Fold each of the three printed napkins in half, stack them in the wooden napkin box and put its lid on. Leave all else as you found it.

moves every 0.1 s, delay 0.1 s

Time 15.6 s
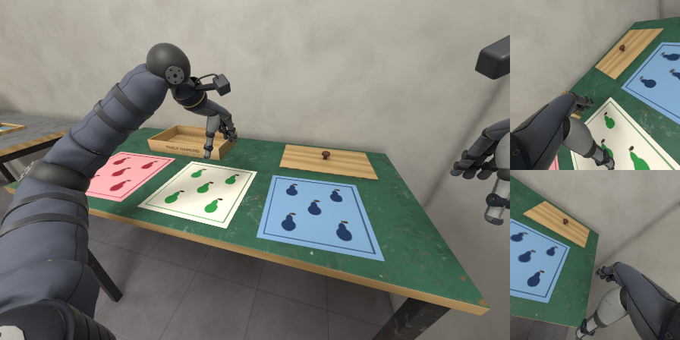C531 R582540307500600500547500588096t515488623i521606624m504606625r487607622l472604602e622518228 L477551370500600500453500412096t515512623i521394624m504394625r487393622l472396602e404550327 E528532

hold
R500498500 L500498500
R500494500e500495500 L500494500e500495500
R500489500e500489500 L500489500e500489500
R500484499e501483500 L500484499e499483500
R500480499e500479500 L500479499e499479500
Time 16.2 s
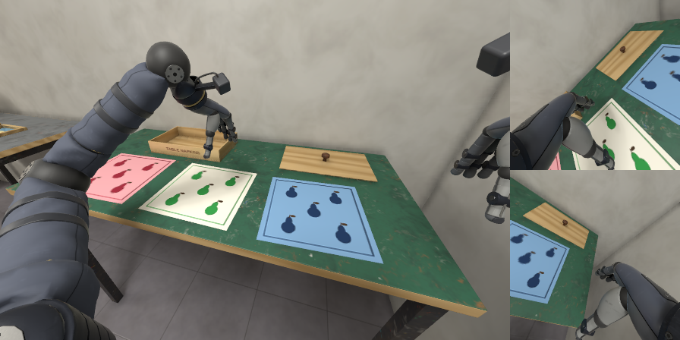C531 R582540307500600500547500588096t515488623i521606624m504606625r487607622l472604602e622518228 L477551370500600500453500412096t515512623i521394624m504394625r487393622l472396602e404550327 E528532

R500475500e499477500 L500475500e501477501
R500474500e499477500 L500474500e502478501
R500475500e499478500 L500475500e502478501
R500479500e500480500 L500479500e500480500
R500480500e500480500 L500481500e500480500
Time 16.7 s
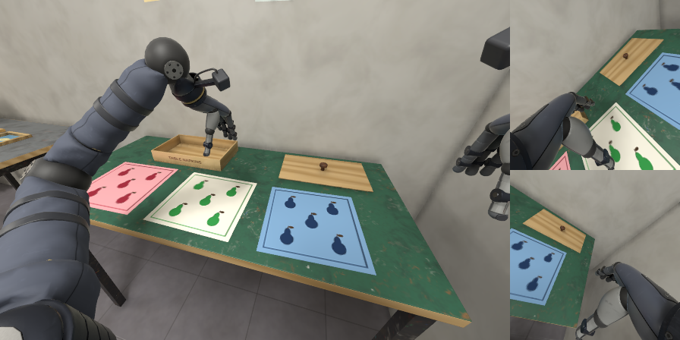C531 R582538307500600500547500588096t515488623i521606624m504606625r487607622l472604602e621517228 L477549370500600500453500412096t515512623i521394624m504394625r487393622l472396602e405549328 E528532

R500481500e501480500 L500481500e499480500
R500478500e500478500 L500478500e500478500
R500479500e500479500 L500478500e500478500
R500478499e500479500 L500478500e500479500
R500478500e500479500 L500478500e500479500
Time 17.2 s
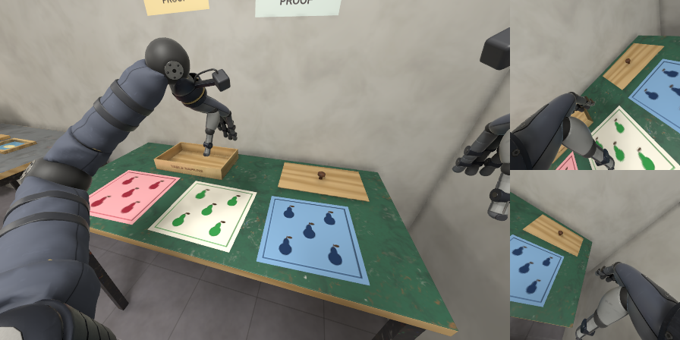C531 R582538307500600500547500588096t515488623i521606624m504606625r487607622l472604602e621518229 L477549370500600500453500412096t515512623i521394624m504394625r487393622l472396602e405550328 E528532

R500479500e500479500 L500480500e500479500
R500480500e500479500 L500480499e500480500
R500480500e500479500 L500480500e499479500
R500480500e500479500 L500479500e499479500
R500479499e500479500 L500479500e500479500
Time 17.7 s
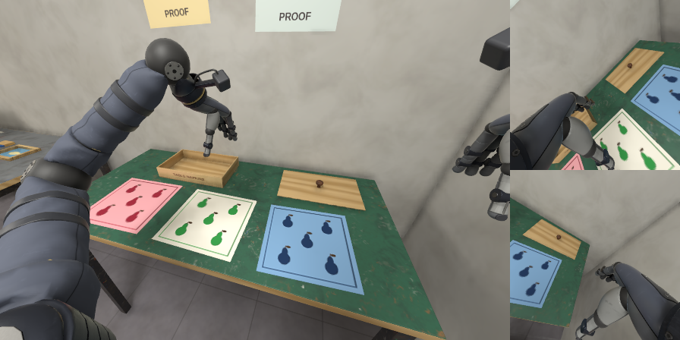C531 R582538307500600500547500588096t515488623i521606624m504606625r487607622l472604602e621517228 L477549370500600500453500412096t515512623i521394624m504394625r487393622l472396602e405549328 E528532

R500478499e500479500 L500478500e500479500
R500479500e500479500 L500479500e500479500
R500479500e500479500 L500479499e500479500
R500481500e500480500 L500481499e499480499
R500485500e501482500 L500485500e497482498
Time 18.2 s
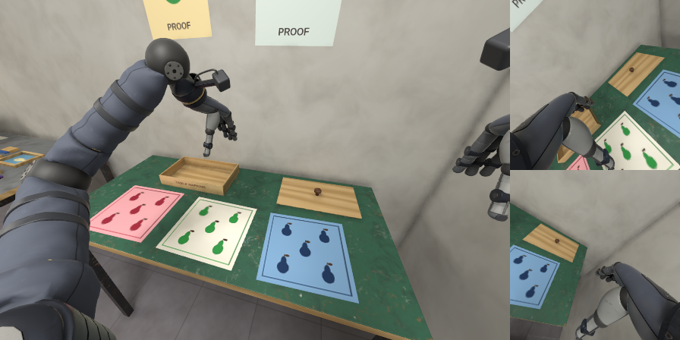C531 R582538307500600500547500588096t515488623i521606624m504606625r487607622l472604602e621518228 L477549370500600500453500412096t515512623i521394624m504394625r487393622l472396602e405551328 E528532

R500491500e502488500 L500491500e497487498
Re501495500
hold
hold
hold
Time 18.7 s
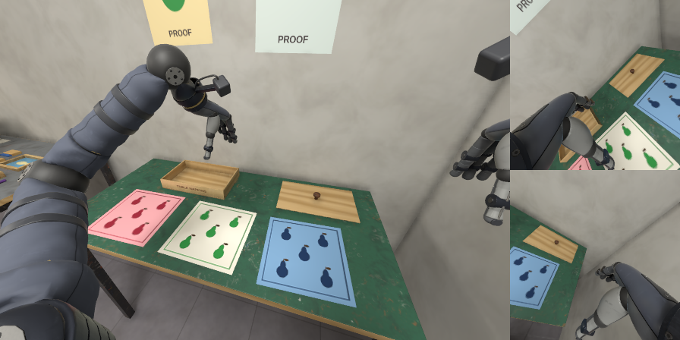C531 R582540307500600500547500588096t515488623i521606624m504606625r487607622l472604602e622518228 L477551370500600500453500412096t515512623i521394624m504394625r487393622l472396602e404550327 E528532

hold
hold
B500500504
B500500511
B500500519
B500500526
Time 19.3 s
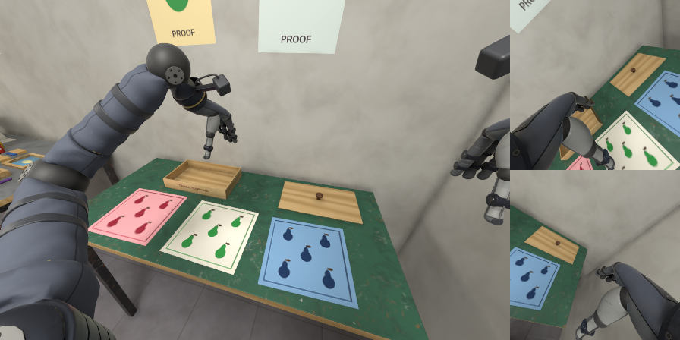C531 R582540307500600500547500588096t515488623i521606624m504606625r487607622l472604602e622518228 L477551370500600500453500412096t515512623i521394624m504394625r487393622l472396602e404550327 E528532

L498500500 B500500533
R499500500 B500500540
R499500500 B500500546
L499499500 B500500552
B500500558
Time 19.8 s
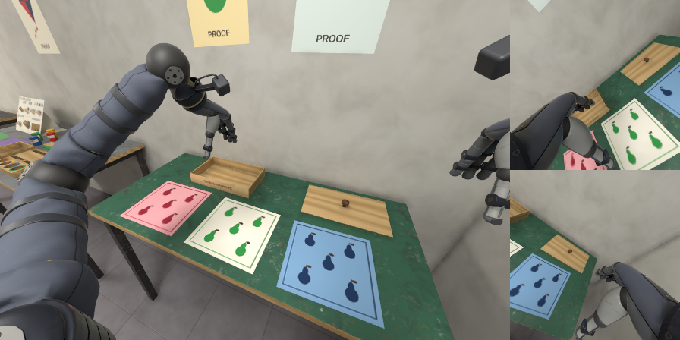C531 R581540307500600500547500588096t515488623i521606624m504606625r487607622l472604602e622518226 L477551370500600500453500412096t515512623i521394624m504394625r487393622l472396602e406550329 E528532

R499499501 B500500564
L499500500 B500500568
B500500572
L499500499 B500500576
B500500580
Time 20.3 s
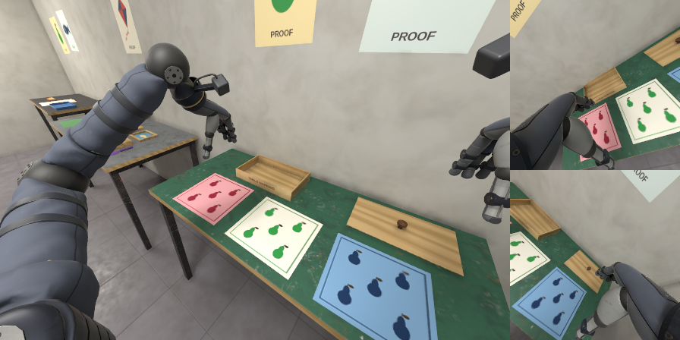C531 R581540307500600500547500588096t515488623i521606624m504606625r487607622l472604602e622518229 L476551370500600500453500412096t515512623i521394624m504394625r487393622l472396602e403550327 E528532

B500500582
B500500584
B500500586
B500500586
B500500586
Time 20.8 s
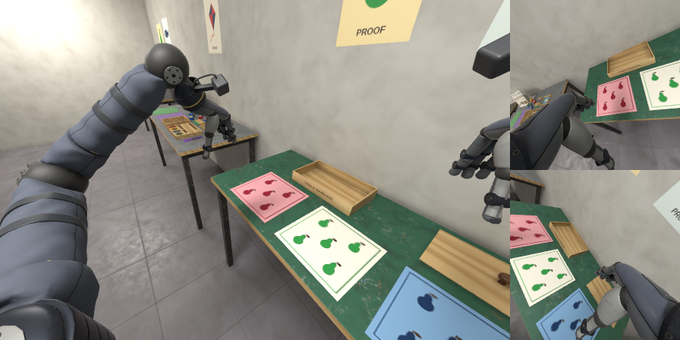C531 R581540307500600500547500588096t515488623i521606624m504606625r487607622l472604602e622518229 L476551370500600500453500412096t515512623i521394624m504394625r487393622l472396602e403550327 E528532

B500500586
B500500585
B500500583
B500500580
B500500577
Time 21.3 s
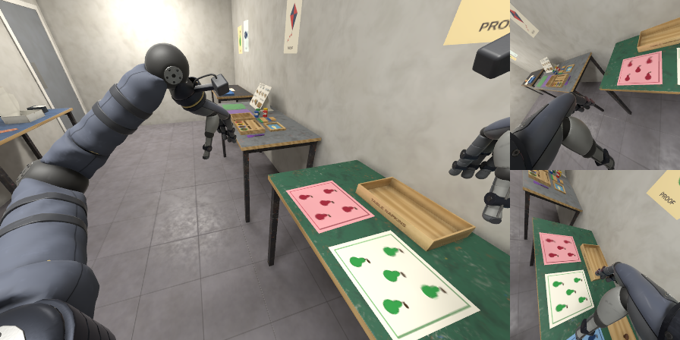C531 R581540307500600500547500588096t515488623i521606624m504606625r487607622l472604602e622518229 L476551370500600500453500412096t515512623i521394624m504394625r487393622l472396602e403550327 E528532

R500500499 B500500573
B500500569
B500500564
B500500558
B500500553
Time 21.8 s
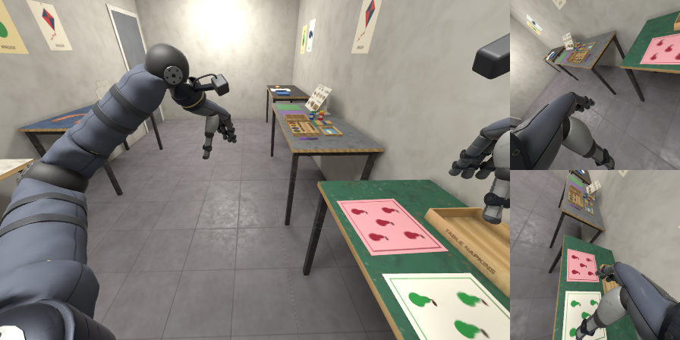C531 R581540307500600500547500588096t515488623i521606624m504606625r487607622l472604602e622518229 L476551370500600500453500412096t515512623i521394624m504394625r487393622l472396602e404550327 E528532

B500500547
R501500499 L501499500 B500500541
B500500533
L501500500 B500500527
B500500519
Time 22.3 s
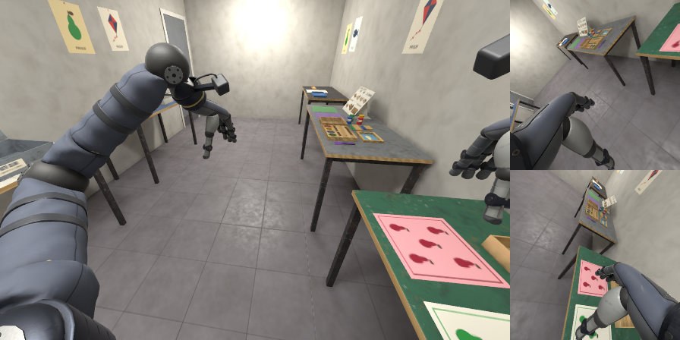C531 R581540307500600500547500588096t515488623i521606624m504606625r487607622l472604602e622518229 L477551370500600500453500412096t515512623i521394624m504394625r487393622l472396602e404550327 E528532

R501500499 L502500499 B500500512
hold
B504500501
B512500500
B522500499
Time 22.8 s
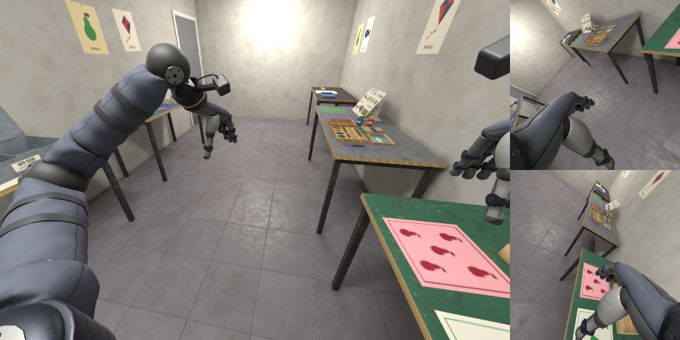C531 R582540307500600500547500588096t515488623i521606624m504606625r487607622l472604602e622518230 L477550370500600501453501412096t515512623i521394624m504394625r487393622l472396602e404550328 E528532

L502502504 B531500499
B539500499
R502501502 B546500499
B553500499
B559500499
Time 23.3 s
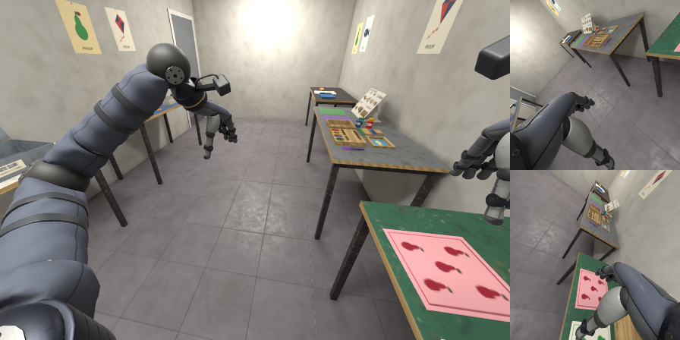C531 R582540307500600500547500588096t515488623i521606624m504606625r487607622l472604602e622518229 L477551370500600500453500412096t515512623i521394624m504394625r487393622l472396602e404550328 E528532

B564500500
B567500499
B570500499
B571500499
B572500499
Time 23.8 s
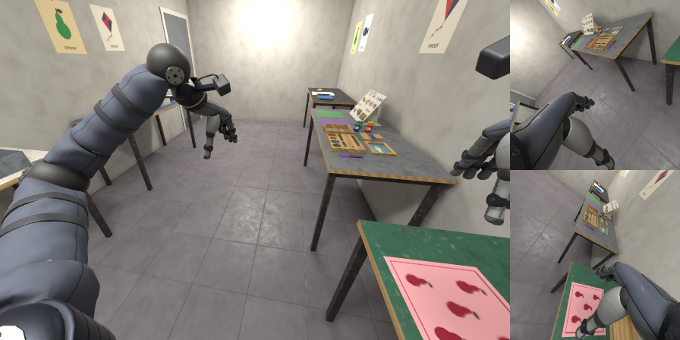C531 R582540307500600500547500588096t515488623i521606624m504606625r487607622l472604602e622518228 L477551370500600500453500412096t515512623i521394624m504394625r487393622l472396602e404550327 E528532

B570500499
B568500499
B565500500
B561500500
B554500499
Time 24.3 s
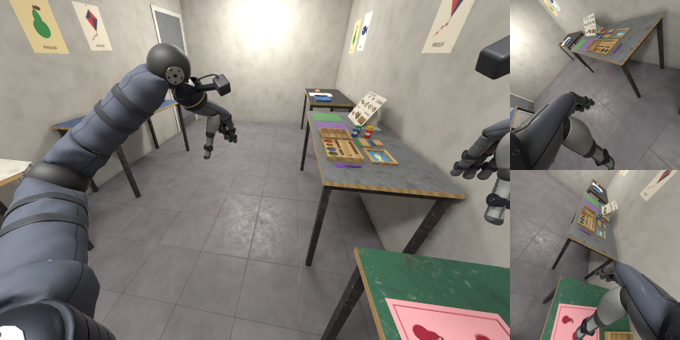C531 R582540307500600500547500588096t515488623i521606624m504606625r487607622l472604602e622518228 L477551370500600500453500412096t515512623i521394624m504394625r487393622l472396602e404550327 E528532

B548500499
B541500500
B533500500
B524500500
B515500500
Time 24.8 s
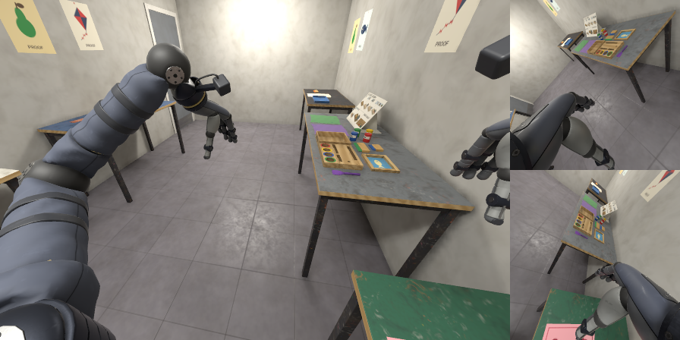C531 R582540307500600500547500588096t515488623i521606624m504606625r487607622l472604602e621518227 L477551370500600500453500412096t515512623i521394624m504394625r487393622l472396602e403550325 E528532

B506500499
B501500497
B499500493
B500500486
B500500480
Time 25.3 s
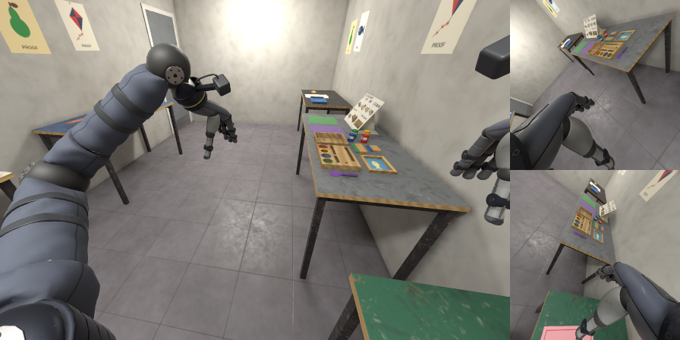C531 R582540307500600500547500588096t515488623i521606624m504606625r487607622l472604602e622518229 L477551370500600500453500412096t515512623i521394624m504394625r487393622l472396602e404550327 E528532

B500500475
B500500469
R500499498 L500499499 B500500464
L501499499 B500500459
B500500454
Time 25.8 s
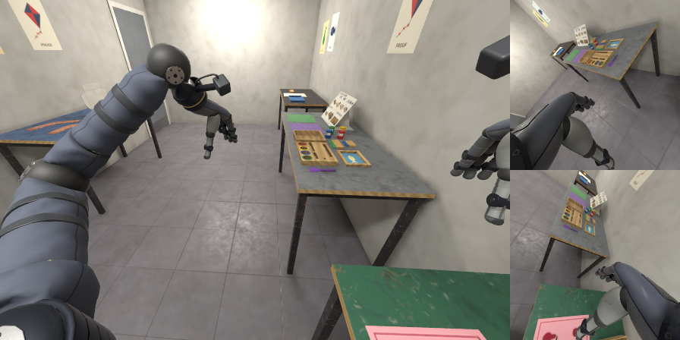C531 R582540307500600500547500588096t515488623i521606624m504606625r487607622l472604602e622518228 L477551370500600500453500412096t515512623i521394624m504394625r487393622l472396602e404550327 E528532

R501500500 B500500449
L501500500 B500500444
R501500499 B500500440
B500500436
B500500432
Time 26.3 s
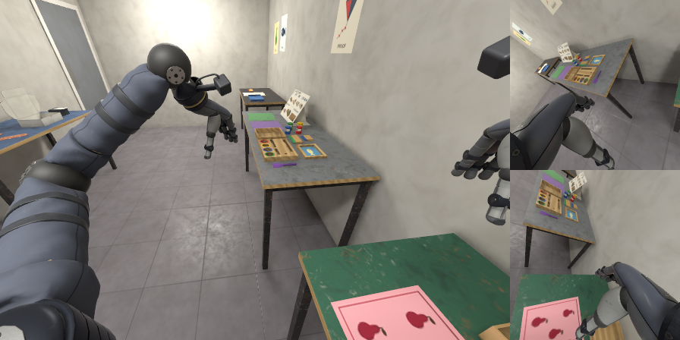C531 R582540307500600500547500588096t515488623i521606624m504606625r487607622l472604602e622518228 L477551370500600500453500412096t515512623i521394624m504394625r487393622l472396602e404550327 E528532

B500500428
L501500500 B500500425
B500500423
B500500420
R500500499 B500500418
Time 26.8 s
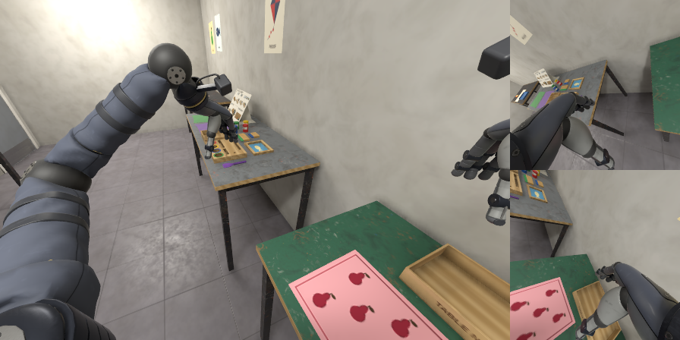C531 R582540307500600500547500588096t515488623i521606624m504606625r487607622l472604602e622518228 L478551370500600500453500412096t515512623i521394624m504394625r487393622l472396602e404550327 E528532

L500499499 B500500415
B500500414
B500500413
B500500412
R500499499 B500500411
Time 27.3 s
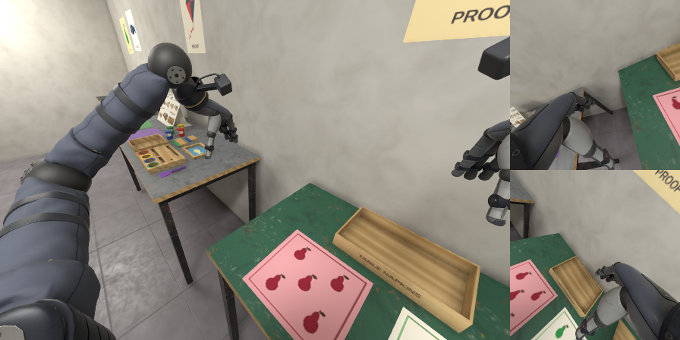C531 R582540307500600500547500588096t515488623i521606624m504606625r487607622l472604602e622518228 L478551370500600500453500412096t515512623i521394624m504394625r487393622l472396602e404550327 E528532

B500500412
B500500412
B500500413
B500500414
B500500416
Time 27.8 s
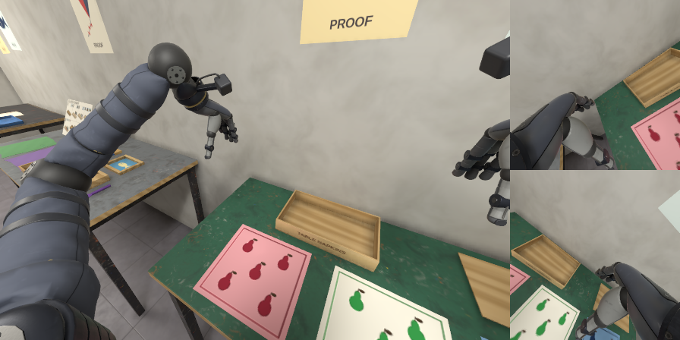C531 R582540307500600500547500588096t515488623i521606624m504606625r487607622l472604602e622518228 L478551370500600500453500412096t515512623i521394624m504394625r487393622l472396602e404550327 E528532

B500500417
B500500419
B500500422
B500500426
B500500429
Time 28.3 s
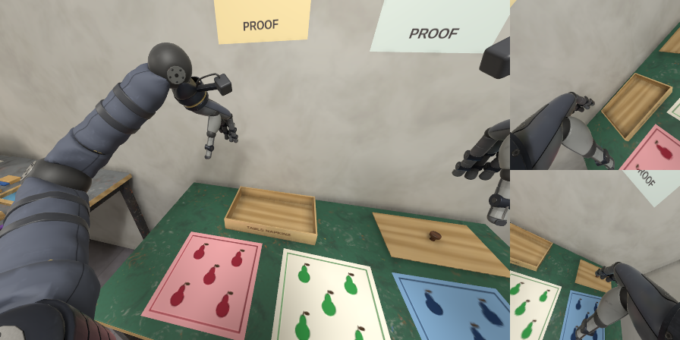C531 R582540307500600500547500588096t515488623i521606624m504606625r487607622l472604602e622518228 L478551370500600500453500412096t515512623i521394624m504394625r487393622l472396602e404550327 E528532

R499500500 B500500432
B500500436
B500500440
L499500500 B500500445
B500500449
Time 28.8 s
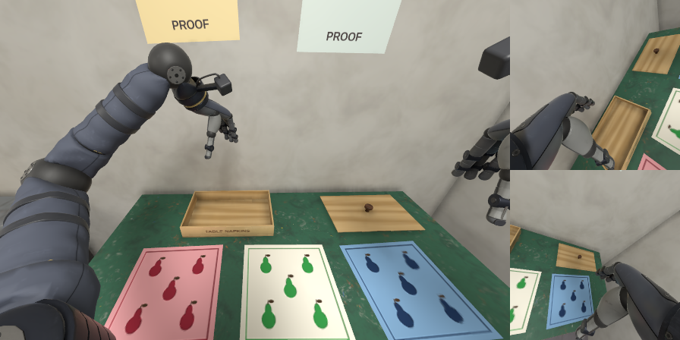C531 R582540307500600500547500588096t515488623i521606624m504606625r487607622l472604602e622518231 L478551370500600500453500412096t515512623i521394624m504394625r487393622l472396602e402550326 E528532

B500500454
B500500459
B500500465
R499500501 L499500499 B500500470
B500500475
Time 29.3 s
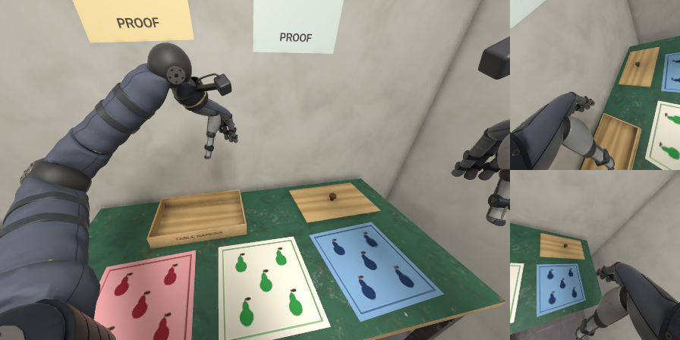C531 R582540307500600500547500588096t515488623i521606624m504606625r487607622l472604602e622518228 L477551370500600500453500412096t515512623i521394624m504394625r487393622l472396602e404550327 E528532

L499500500 B500500481
L499500500 B500500487
L499500500 B500500492
hold
L499500500
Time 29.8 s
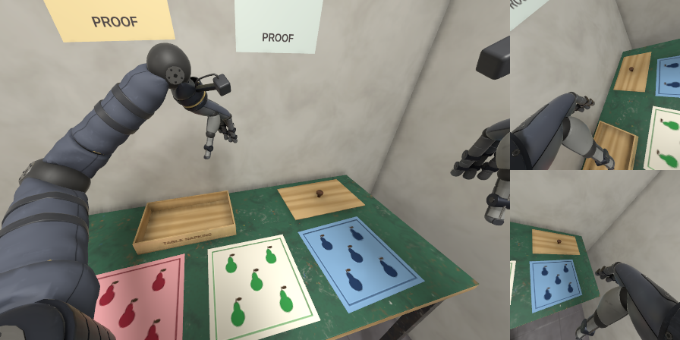C531 R582540307500600500547500588096t515488623i521606624m504606625r487607622l472604602e622518228 L477551370500600500453500412096t515512623i521394624m504394625r487393622l472396602e404550327 E528532

hold
hold
hold
E494504
E474519
E443541
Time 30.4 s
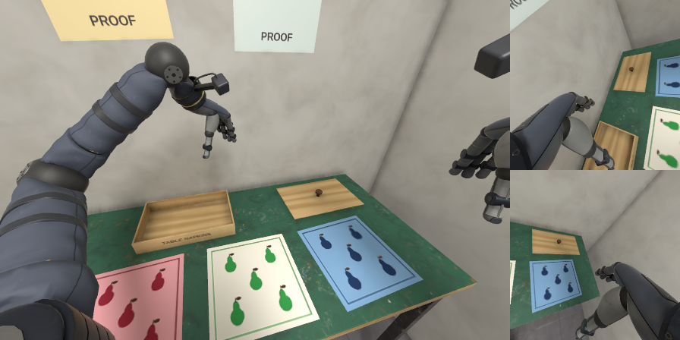C532 R580540309500600500545500589096t515488623i521606624m504606625r487607622l472604602e622517232 L473551370500600500455500411096t515512623i521394624m504394625r487393622l472396602e401550325 E527533

E415561
E404569
E415562
E444541
hold
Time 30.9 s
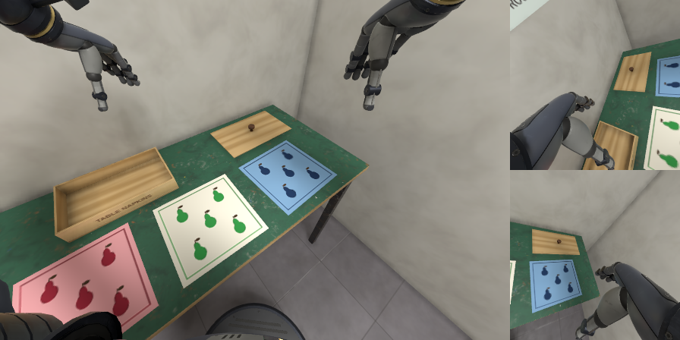C550 R540534339500600500504500600096t515488623i521606624m504606625r487607622l472604602e610512286 L418545350500600500496500400096t515512623i521394624m504394625r487393622l472396602e371544279 E502550

hold
hold
hold
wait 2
R500509505500498500500t500504501i500496501m500496500r500496500l500497502 L508507501500498500500t500496501i500504501m500504500r500504500l500503502
R499519512500495500500t500512501i500488501m500488500r500488500l500491505 L516516503500495500500t500489501i500512501m500512500r500512500l500509505
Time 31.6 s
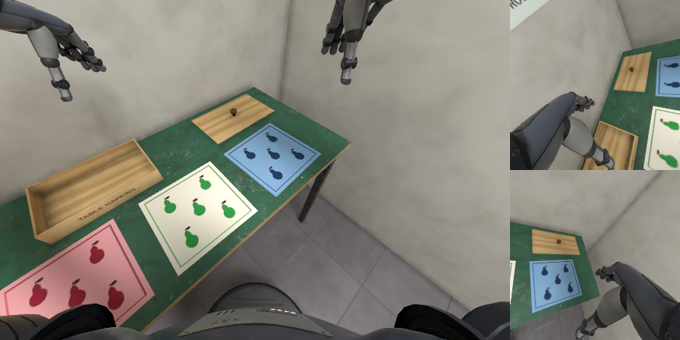C552 R536534341500600500500500600096t515488623i521605624m504606625r487607622l472604602e608512291 L414545347500600500500500400096t515512623i521395624m504394625r487393622l472396602e369544275 E500552

R499530519500492500500i500486501m500488500r500488500 L526526507500493500500t500489501i500513501m500512500r500512500
R499538525500491500500t500512500i500489500m500488500r500489500l501491504 L533533509500491500500t500487500i500511500m500512500r500512500l501509504
R499543527500490500500t500511500i500490500m500488500r500489500l501490503 L537537509500489500500t500488500i500510500m500512500r500511500l501510503
R498543527500489500500i500497500m500497500r500493500l500494502e504523508 L538537508500489500500t500493500i500503500m500502500r500506500l500506502
R498543527500489501500t500504500i500499500m500498500r500498500l500496501e503522507 L538537508500489500500i500501500m500502500l500504501
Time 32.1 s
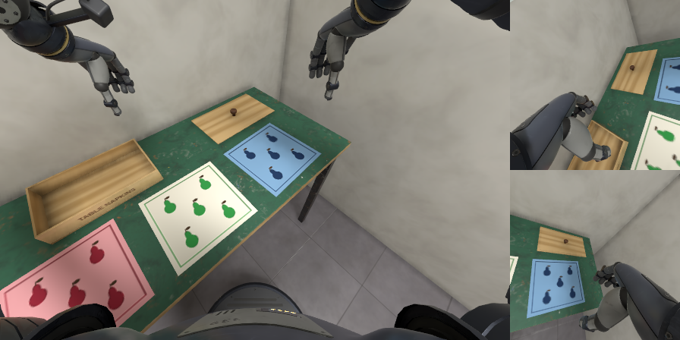C552 R535552352500600499484501599065t515506624i521586626m504587625r488588622l473589609e610524296 L429560351500600500516500401065t515493624i521413626m504413625r488412622l473411609e375548285 E500552

R498543527501489501500t500506500i500497500m500498500r500498500 L538537508500489500500t500495500i500502500m500502500r500502500
R499544527501489500500t501517499i500491500m500494500 L538538509500489500500t500484499i500509500m500506500
R498543528501489500500t500503500i500499500m500499500 L538538509500489500500t500497500i500501500m500501500l500501500
R498543528500489500500t500495500i500502500m500499500 L537537508500489500500t500504500i500499500m500501500e530513528
R498543527500489501500 L537537508500489500500e533514527
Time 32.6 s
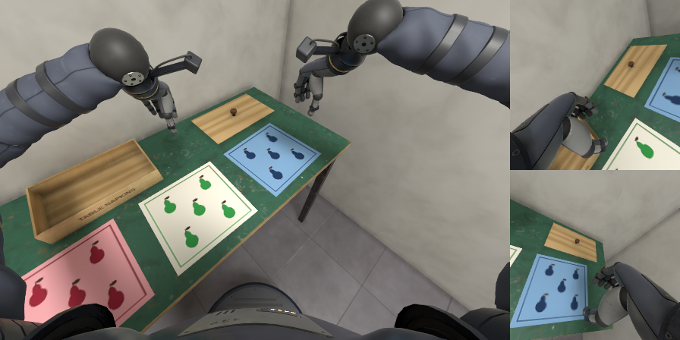C552 R534573366500600500466500594049t516519624i521581626m504584625r488585622l472587609e610534300 L447578355500600500534500406051t515482624i521418626m504416625r488415622l473413609e386554298 E500552

R498543527501489501500 L538537508500489500500e535510526
R498543527501489500500t500498500 L538538508500489500500t500502500e538506525
R498543528501489500500 L537537508500489500500e538507522
R497543528501489501500 L537537508500489500500e539506520
R497543527500489501500 L537537508501489500500e542508518
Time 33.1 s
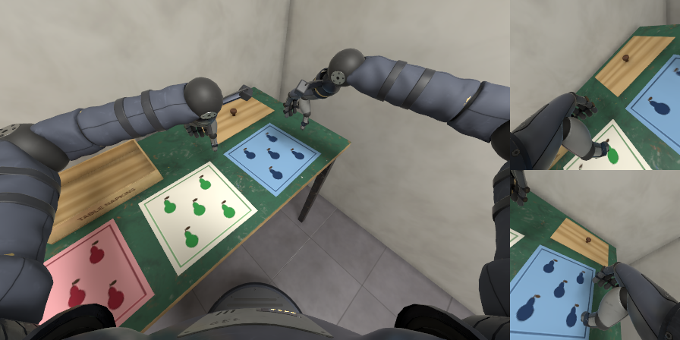C552 R533596380500600500448500585060t515510624i521585626m504584625r488585622l472587609e604546306 L467598359500600500553500415060t515490624i521416626m504416625r488415622l473413609e404559311 E500552

R498542526500490500500 L537536509501490500500e545514515
R498538526501491500500 L535534508500491500500
R498534524501492500500 L532532507500492500500
R498531522501494500500 L529530506501494500500
R498527519501495500500 L527527505501495500500
